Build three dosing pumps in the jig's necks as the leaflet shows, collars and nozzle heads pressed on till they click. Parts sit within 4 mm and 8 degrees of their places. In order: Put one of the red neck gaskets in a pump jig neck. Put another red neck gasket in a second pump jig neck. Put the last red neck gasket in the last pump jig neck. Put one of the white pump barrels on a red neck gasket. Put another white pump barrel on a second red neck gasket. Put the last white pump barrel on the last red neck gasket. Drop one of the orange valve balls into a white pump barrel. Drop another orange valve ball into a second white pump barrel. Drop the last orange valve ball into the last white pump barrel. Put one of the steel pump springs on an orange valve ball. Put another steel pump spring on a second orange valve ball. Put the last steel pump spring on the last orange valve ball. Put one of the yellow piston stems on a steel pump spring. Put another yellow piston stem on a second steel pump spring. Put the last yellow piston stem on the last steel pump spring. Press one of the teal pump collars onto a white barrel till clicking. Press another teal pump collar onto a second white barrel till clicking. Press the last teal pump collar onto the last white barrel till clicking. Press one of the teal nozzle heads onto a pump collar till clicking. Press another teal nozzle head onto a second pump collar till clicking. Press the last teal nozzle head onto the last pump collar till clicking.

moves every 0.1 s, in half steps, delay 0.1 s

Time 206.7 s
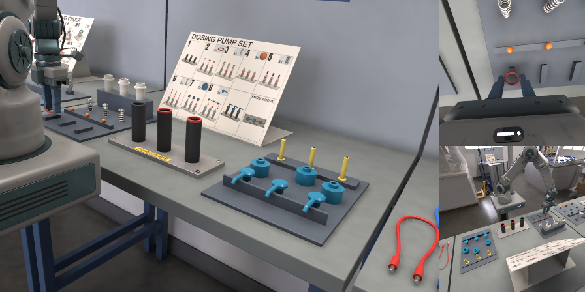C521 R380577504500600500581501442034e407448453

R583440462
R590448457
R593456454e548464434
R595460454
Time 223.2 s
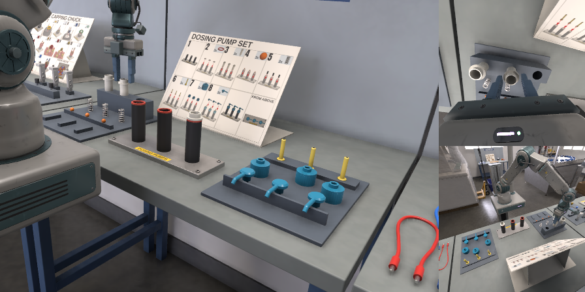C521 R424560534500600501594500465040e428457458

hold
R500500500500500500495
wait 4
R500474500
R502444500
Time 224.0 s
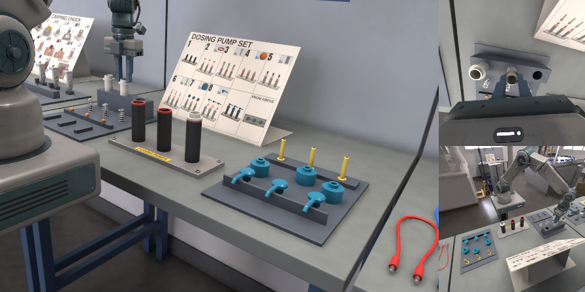C521 R424560534500600501594500465024e428457458

R502410500
R503398496
R507406487
R514424472
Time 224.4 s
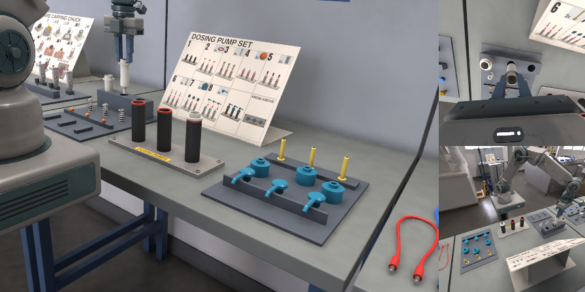C521 R424542534500600501594500465024e427451453

R532446443
R549460418
R557470403
R557476399
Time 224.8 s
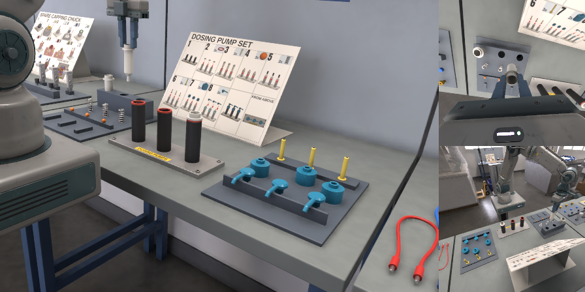C521 R432532521501600501594500465024e427442441

R557482399
R557484399
R559486400
R557488399
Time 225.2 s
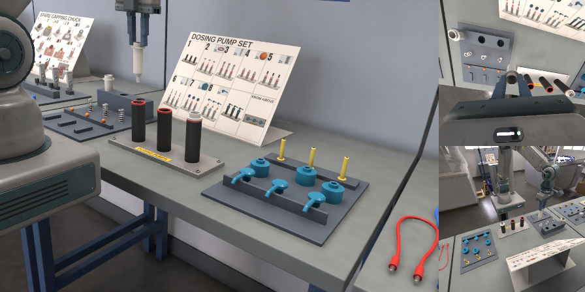C521 R443528501501600501594500465024e426434424

R557492399
R557494399
R560496398
R557498399
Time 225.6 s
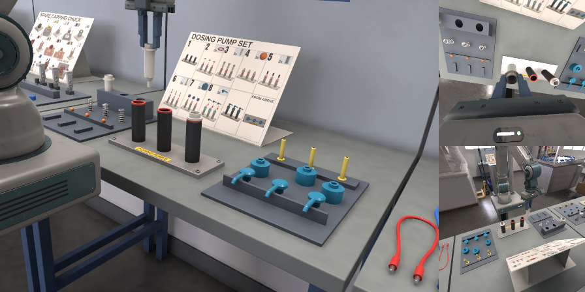C521 R455526480501600501594500466024e421429410

R557504403
R551512410
R538522434
R522526462
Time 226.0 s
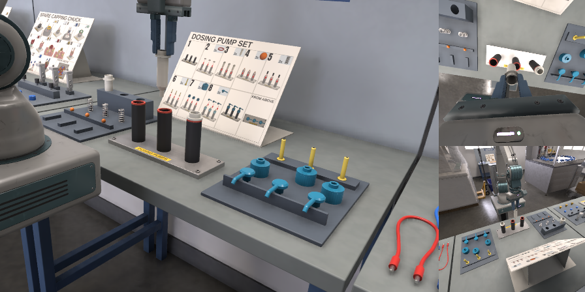C521 R466528461501600501594500466024e417427402

R509518486
hold
hold
R500500500
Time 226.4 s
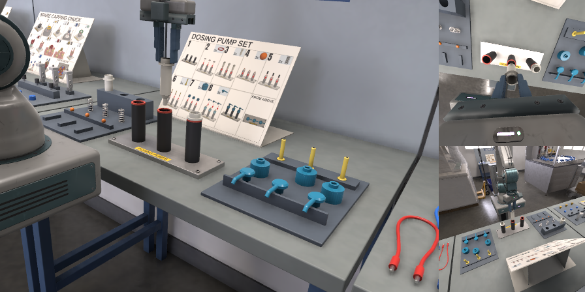C521 R468531458501600500594499466024e417427401

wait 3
R502516500500500502500
R502534500
R502554500
R502566500
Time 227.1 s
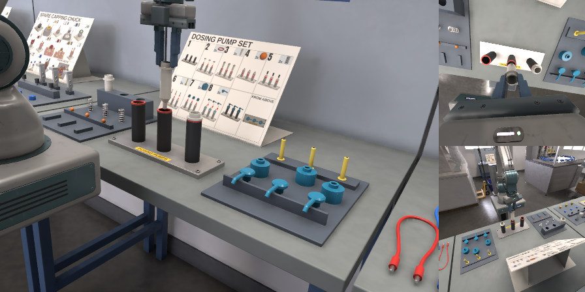C521 R468534458500600500594500466024e419428403

R500578498
R500582500
R500572500
R500556500
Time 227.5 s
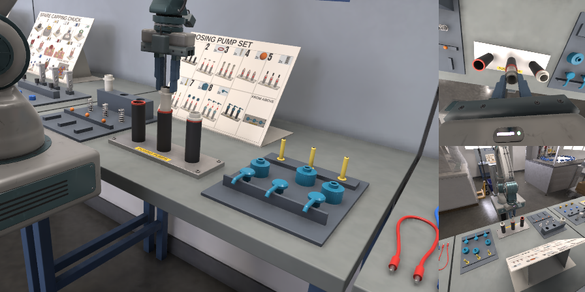C521 R468550458499600500594501466024e428430409

R500534500
R500516500
hold
hold
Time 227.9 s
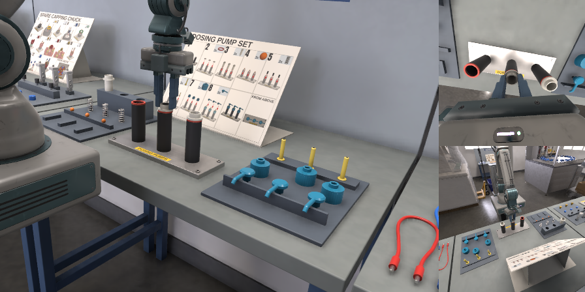C521 R468557458500600500594500466024e432432413

hold
R502504500500500500516
hold
R500502500
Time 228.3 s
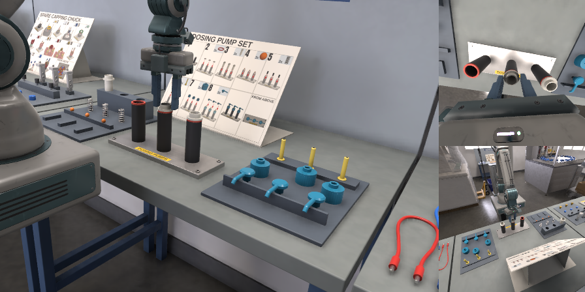C521 R468558458500600500594500466040e432432413

hold
hold
hold
R500476500
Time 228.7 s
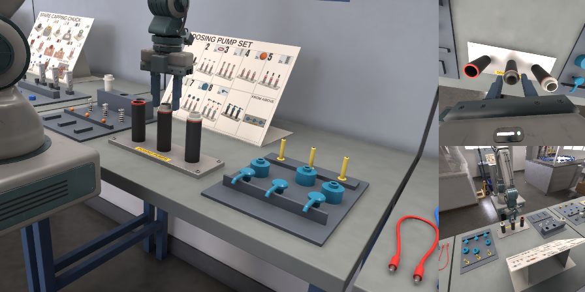C521 R468558458500600500594500466040e432432413

R498452502
R494438509
R485444523
R467458550
